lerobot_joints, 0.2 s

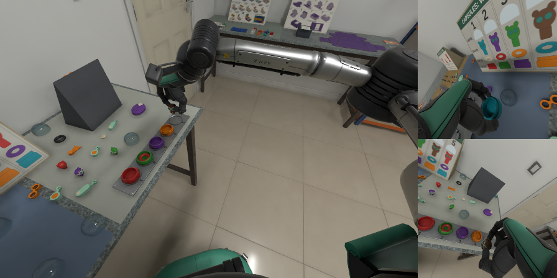R joints 96 39 -85 107 -111 64 -143, 519 -17 190, 0 0 -100, 82 57 0, 9, tips 17 29 106, 18 63 108, 6 44 66, -10 41 58, -21 41 53. L joints 73 88 -78 123 63 -113 134, 330 445 95, -13 -3 -99, 23 -97 0, 48, tips 15 -14 125, 24 -78 125, 6 -77 125, -10 -41 59, -22 -41 53. Torso joints 242. Base. Head -14 42. Camera 135 -19 490, 63 -18 -76, -24 -97 3
{"right_j1.pos": 96.3, "right_j2.pos": 39.0, "right_j3.pos": -84.7, "right_j4.pos": 107.0, "right_j5.pos": -111.0, "right_j6.pos": 63.9, "right_j7.pos": -142.9, "right_grip.pos": 10, "right_thumb_x.pos": 17.5, "right_thumb_y.pos": 29.3, "right_thumb_z.pos": 106.4, "right_index_x.pos": 18.2, "right_index_y.pos": 62.7, "right_index_z.pos": 107.7, "right_middle_x.pos": 6.3, "right_middle_y.pos": 44.5, "right_middle_z.pos": 65.7, "right_ring_x.pos": -9.8, "right_ring_y.pos": 41.4, "right_ring_z.pos": 58.2, "right_little_x.pos": -21.3, "right_little_y.pos": 40.8, "right_little_z.pos": 52.7, "left_j1.pos": 73.4, "left_j2.pos": 87.6, "left_j3.pos": -78.0, "left_j4.pos": 123.1, "left_j5.pos": 62.9, "left_j6.pos": -112.9, "left_j7.pos": 133.9, "left_grip.pos": 50, "left_thumb_x.pos": 15.4, "left_thumb_y.pos": -13.8, "left_thumb_z.pos": 124.6, "left_index_x.pos": 23.9, "left_index_y.pos": -77.7, "left_index_z.pos": 125.4, "left_middle_x.pos": 6.4, "left_middle_y.pos": -76.8, "left_middle_z.pos": 125.1, "left_ring_x.pos": -10.3, "left_ring_y.pos": -41.5, "left_ring_z.pos": 58.7, "left_little_x.pos": -21.6, "left_little_y.pos": -40.6, "left_little_z.pos": 53.0, "t1.pos": 241.8, "forward.pos": 0.0, "left.pos": 0.0, "turn_left.pos": 0.0, "pan.pos": -14.0, "tilt.pos": 42.1}

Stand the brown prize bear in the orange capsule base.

{"right_j1.pos": 96.2, "right_j2.pos": 39.1, "right_j3.pos": -84.7, "right_j4.pos": 107.0, "right_j5.pos": -110.9, "right_j6.pos": 63.8, "right_j7.pos": -143.0, "right_grip.pos": 6, "right_thumb_x.pos": 17.4, "right_thumb_y.pos": 31.1, "right_thumb_z.pos": 105.3, "right_index_x.pos": 18.4, "right_index_y.pos": 59.1, "right_index_z.pos": 106.2, "right_middle_x.pos": 6.3, "right_middle_y.pos": 44.6, "right_middle_z.pos": 65.7, "right_ring_x.pos": -9.9, "right_ring_y.pos": 41.5, "right_ring_z.pos": 58.0, "right_little_x.pos": -20.9, "right_little_y.pos": 40.8, "right_little_z.pos": 52.7, "left_j1.pos": 73.4, "left_j2.pos": 87.4, "left_j3.pos": -78.0, "left_j4.pos": 123.1, "left_j5.pos": 62.9, "left_j6.pos": -113.0, "left_j7.pos": 134.0, "left_grip.pos": 35, "left_thumb_x.pos": 15.0, "left_thumb_y.pos": -20.7, "left_thumb_z.pos": 123.6, "left_index_x.pos": 23.6, "left_index_y.pos": -74.6, "left_index_z.pos": 125.2, "left_middle_x.pos": 6.4, "left_middle_y.pos": -73.4, "left_middle_z.pos": 124.6, "left_ring_x.pos": -9.6, "left_ring_y.pos": -41.1, "left_ring_z.pos": 59.5, "left_little_x.pos": -21.2, "left_little_y.pos": -40.6, "left_little_z.pos": 52.9, "t1.pos": 241.8, "forward.pos": 35.2, "left.pos": -43.9, "turn_left.pos": 0.0, "pan.pos": -14.0, "tilt.pos": 42.1}
